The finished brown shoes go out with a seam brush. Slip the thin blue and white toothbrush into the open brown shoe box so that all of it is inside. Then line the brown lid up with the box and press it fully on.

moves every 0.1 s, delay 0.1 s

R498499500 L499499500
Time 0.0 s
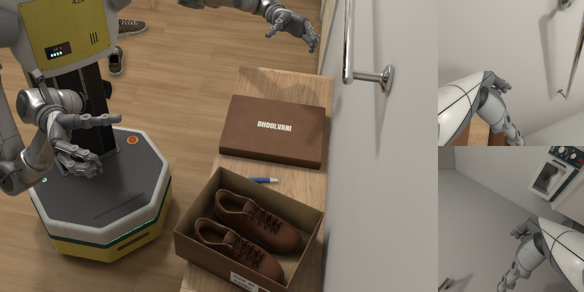C549 R448674398597483483482497402104t509490633i525612635m507613635r489613631e368763445 L552701519475486404404495526104t509510633i525388635m507387635r489387631e479737631

Li499500500m500502500
Li497500500m499521498r499511501
R499499501 Li494500500m498547484r499545493
Li493500500m500558458r500563468
Lm501542454r501554444
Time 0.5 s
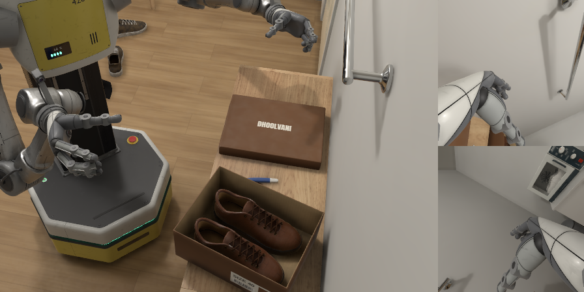C549 R448674399597483483482497402104t509490633i525612635m507613635r489613631e368763445 L552702519475486404404495526088t509510633i520388635m505423627r487417630e479737631

Li497500500m502518467r502525449
Lm501504487
Lm500502493
Lt500498501i500503501m500500495r500500498
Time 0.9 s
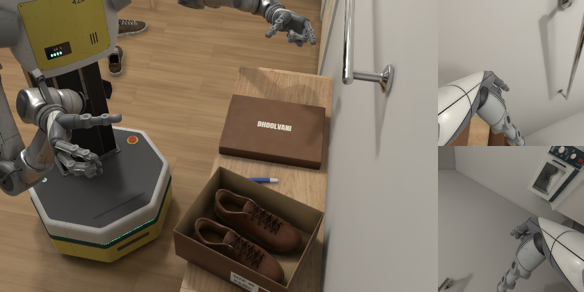C549 R448674399597483483482497402104t509490633i525612635m507613635r489613631e368763445 L552702519475486404404495526073t509510633i516388634m507453585r489456573e479737631

L498498501t501494501i500507501m500500496
L498497501t501491501i500510501
Lt502490500i500510500
L499498500t501493500i500510500
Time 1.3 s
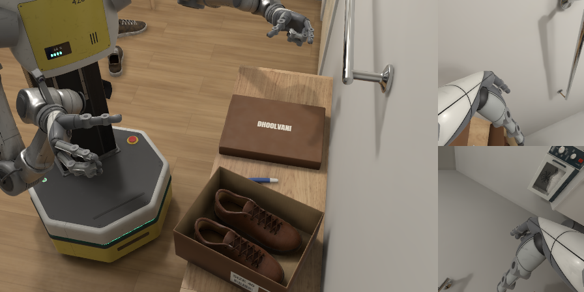C549 R448674399597483483482497402104t509490633i525612635m507613635r489613631e368763445 L552701519475486404404495526063t510504634i516397636m507453580r489457572e479737631

Li500510497
Lt501498498i500511493
Lt501494499i500510490
Lt502491496i500510491
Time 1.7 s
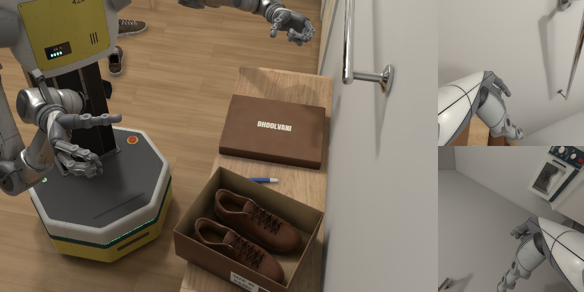C549 R448674399597483483482497402104t509490633i525612635m507613635r489613631e368763445 L552701519475486404404495526048t511497634i517412631m507453580r489457572e479737631

L498498500t502490493i500509495
L497497500t503490490i501510498
Lt503490492i501506500
Lt502490495i501505500
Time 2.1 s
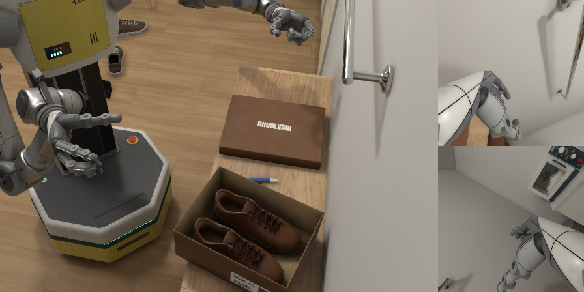C549 R448674399597483483482497402104t509490633i525612635m507613635r489613631e368763445 L552701519475486404404495526029t514484625i517424624m507453580r489457572e479737631

Lt501492498i500504500
Lt501494500i500504500
Lt501495500
L498499499t500498500
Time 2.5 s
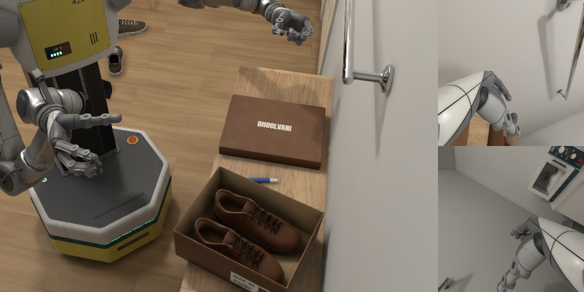C549 R448674399597483483482497402104t509490633i525612635m507613635r489613631e368763445 L552701519475486404404495526017t516474622i518428624m507453580r489457572e479737631

L496501493500502499500t501496500
L494502483501504498500t500497499i501504498m500500499r500500499
L491504473502506497500t500499500i500501500m500499500
L486505464503508496500m500500501
